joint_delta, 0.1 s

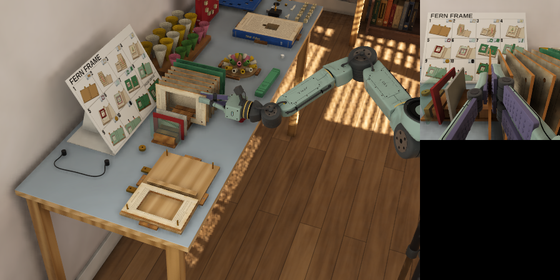R joints 57 99 -109 110 -14 -53 -63, 935 -41 122, 100 1 0, 1 -100 0, 3. Torso joints 605. Base. Camera 330 1406 1220, 29 -72 -63, -92 -38 1

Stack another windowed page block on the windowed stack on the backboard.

R510540518518539504498497 T498 B500500500
